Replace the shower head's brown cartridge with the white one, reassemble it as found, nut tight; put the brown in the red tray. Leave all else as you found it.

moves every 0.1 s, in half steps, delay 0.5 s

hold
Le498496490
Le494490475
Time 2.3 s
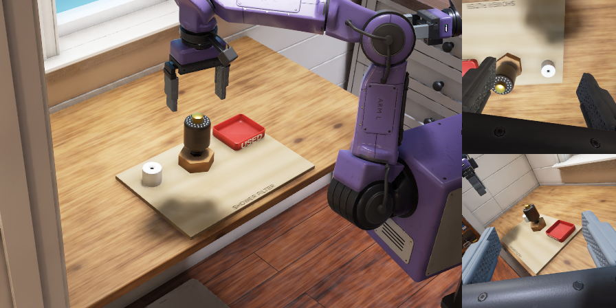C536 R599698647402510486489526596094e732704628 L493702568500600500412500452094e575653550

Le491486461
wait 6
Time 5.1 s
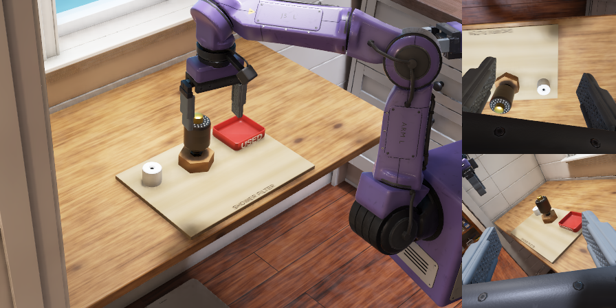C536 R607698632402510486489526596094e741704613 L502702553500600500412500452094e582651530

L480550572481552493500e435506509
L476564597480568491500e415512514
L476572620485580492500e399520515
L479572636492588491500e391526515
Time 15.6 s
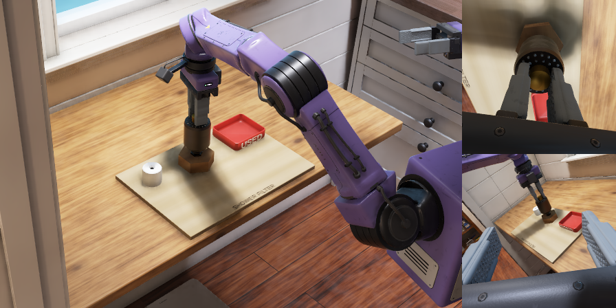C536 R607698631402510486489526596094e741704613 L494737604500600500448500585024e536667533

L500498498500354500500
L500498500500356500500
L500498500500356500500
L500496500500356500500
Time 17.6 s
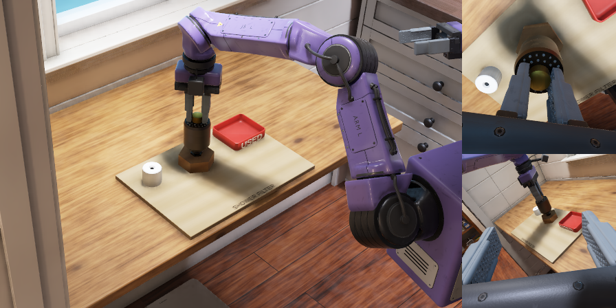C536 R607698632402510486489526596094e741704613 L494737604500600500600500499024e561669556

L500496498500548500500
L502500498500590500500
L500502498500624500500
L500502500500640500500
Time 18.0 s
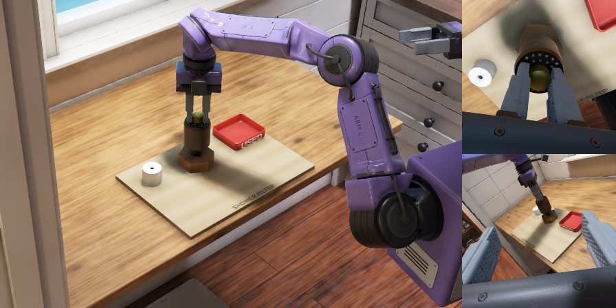C536 R607698632402510486489526596094e741704613 L494737604500600500600500503024e561669556

L500500500500644500500
L500500500500644500500
L500498500500644500500e482490477
L500500500500644500500
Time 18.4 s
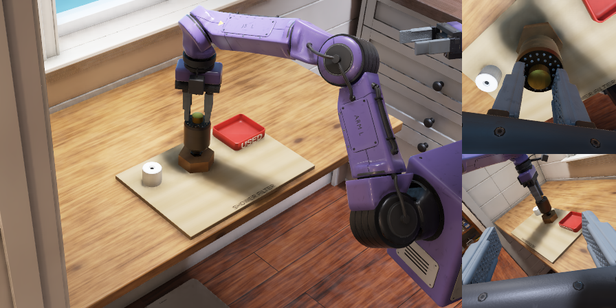C536 R608698632402510486489526596094e741703613 L494736604500600500598500482034e561669556

L500500500500646500500
L500500500500646500500
L500500500500644500500
L500500498500644500500
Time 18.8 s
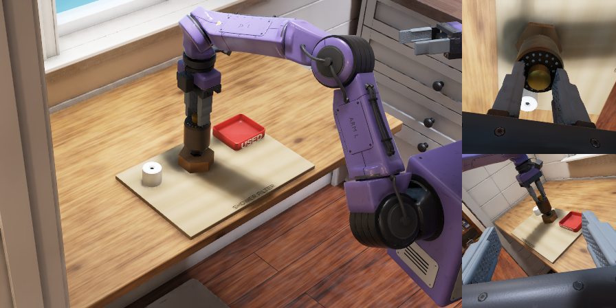C536 R608698632402510486489526596094e741704613 L494736604500600500546500411034e557666551

L500500498500644500500
L500498500500646500500
L500500500500644500500
L500500500500644500500
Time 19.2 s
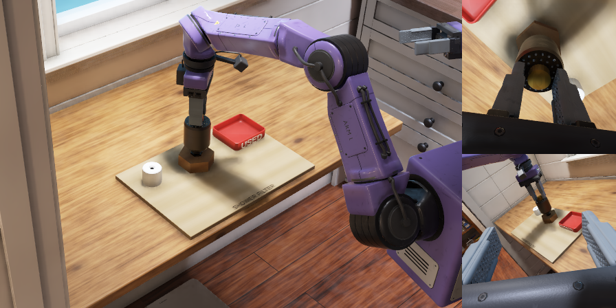C536 R608698632402510486489526596094e741704613 L494736604500600500474500403034e554665548

L500500500500644500500
L500500500500644500500
L500498500500644502500
L500500500500644502500
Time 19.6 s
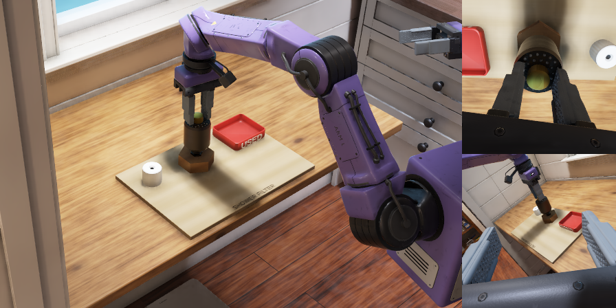C536 R608698631402510486489526596094e741704613 L494736604500600500407500464034e546664541

L502500500500646500500
L502500500500646500500
L500500500500644500500
L500500500500644500500
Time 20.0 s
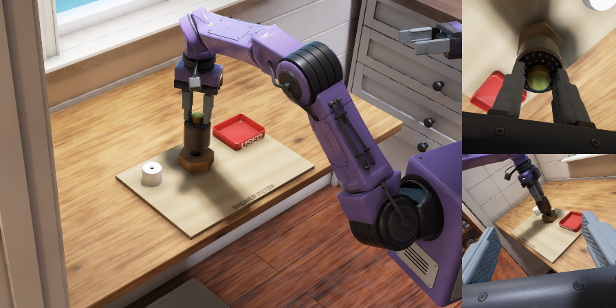C536 R608698631402510486489526596094e741704613 L494736604500600500406500535034e541665537

L500500500500644500500
L500500500500644500500
L500500500500644500500
L500500500500636500500
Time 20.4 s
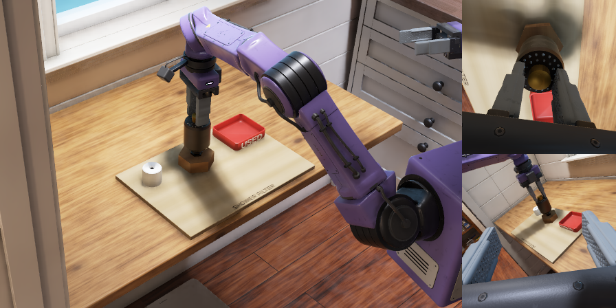C536 R608698631402510486489526596094e741704613 L494736604500600500464500593034e534668532

L500500500500598500500
hold
L500500498500518500500
hold
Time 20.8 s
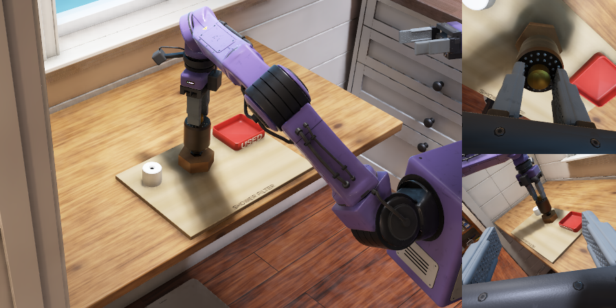C536 R608698631402510486489526596094e741704613 L494736604500600500554500584034e526674527

hold
hold
L500500500500496500479
L500500500500488500500
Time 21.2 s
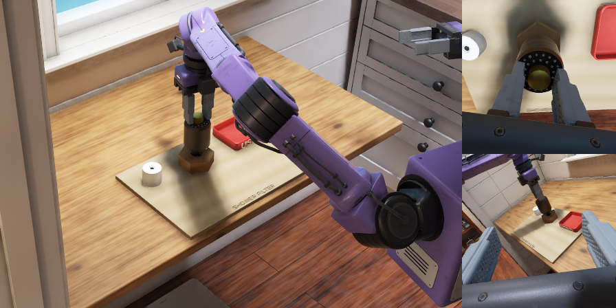C536 R607698631402510486489526596094e741704613 L494736604500600500589500546034e523677526

L500500500500450500500
L500500500500410500500
L500500500500376500500
L500500500500362500500
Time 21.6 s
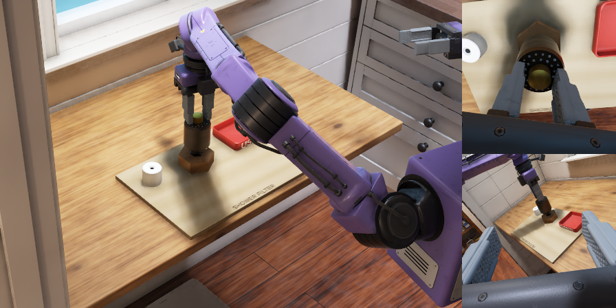C536 R608698631402510486489526596094e741704613 L494736604500600500590500544034e523677525

L500500500500356500500
L500500500500356500500
L498500500500354502500
L498500500500356502500
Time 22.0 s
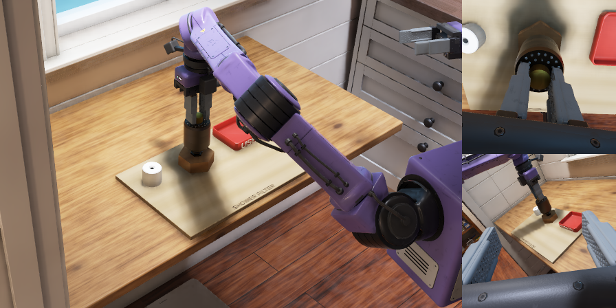C536 R608698631402510486489526596094e741704613 L494736604500600500578500563024e525675526

L498500500500356502500
L498500500500356500500
L498500500500356500500
L498498500500354500500
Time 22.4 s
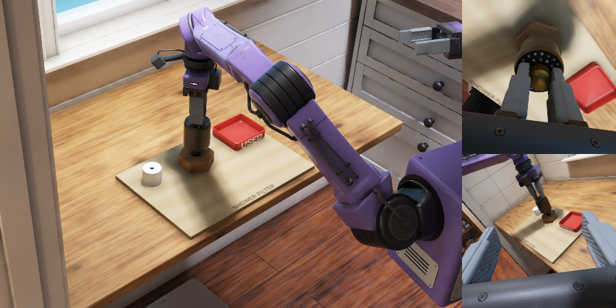C536 R608698631402510486489526596094e741704613 L494736604500600500508500600024e531670530

L500498500500354502500
L500498500498354502500
L500498500498356500500
L500498500500356500500
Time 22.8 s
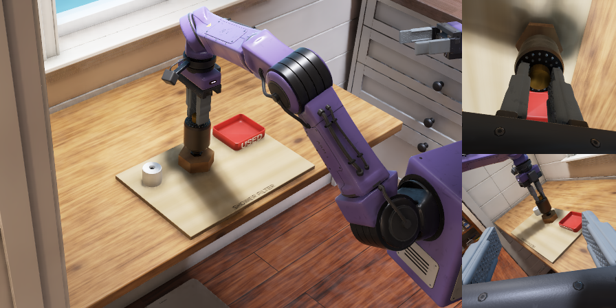C536 R608698631402510486489526596094e741704613 L494736604500600500431500573024e538666534

L500498498500356500500
L500498498500356500500
L500498498500356500500
L500498500498356500500
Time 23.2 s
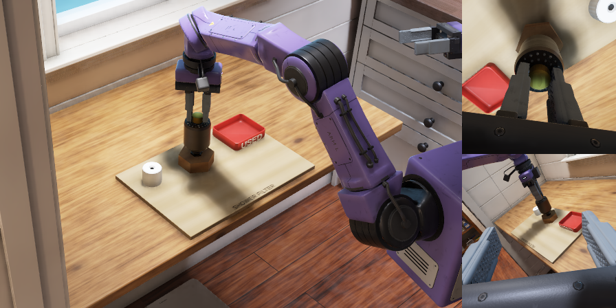C536 R607698632402510486489526596094e741704613 L494736604500600500401500487024e547664541

L500498500498356500500
L500498500500356500500
L500498500500354500500
L500498500500354500500
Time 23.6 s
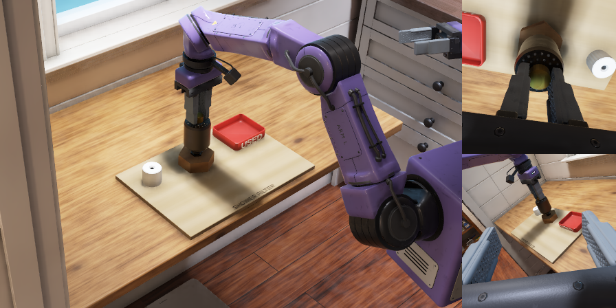C536 R607698632402510486489526596094e741704613 L493736604500600501435501424024e551664545

L500498500500354500500
L500498500500356500500
L500498500500356502500e525514526
L500498500500364500500
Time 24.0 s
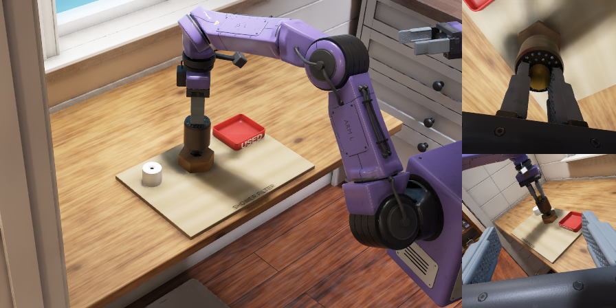C536 R607698632402510486489526596094e741704613 L493736604500600500512500401024e556666550

L500498500500402500500
L500498500500446500500
hold
hold
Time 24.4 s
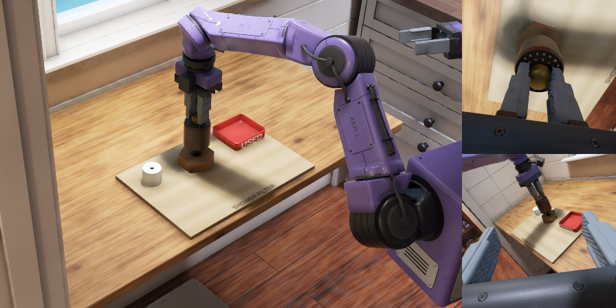C536 R607698631402510486489526596094e741704613 L493736604500600500582500443024e559667554

hold
L500498500500502500510
L500498500500512500500
L500500500500548500500
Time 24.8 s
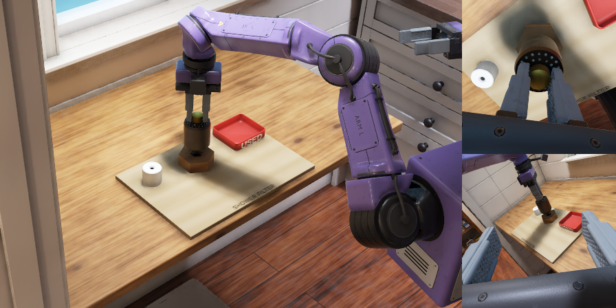C536 R607698632402510486489526596094e741704613 L493736604500600500600500502024e562669556

L500502500500590500500
L500500500500624500500
L500500500500640500500e487488482
L500500500500644500500
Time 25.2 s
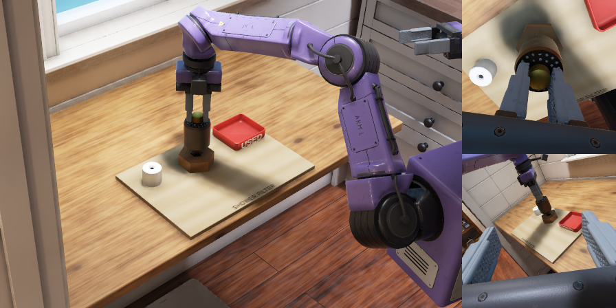C536 R608698631402510486489526596094e741704613 L493736604500600500600500503034e562669556

L502500500500644500500
L500500498500644502500
L500498498500644502500
L500500498500646500500
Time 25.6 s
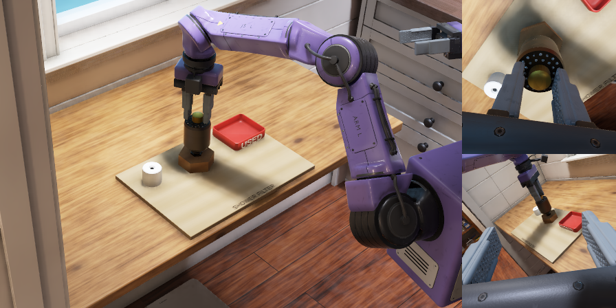C536 R608698632402510486489526596094e741704613 L493736604500600500593500464034e560668555

L500498500500646500500
L500500500498646500500e471496474
L500500500498644500500
L500500500500644500500
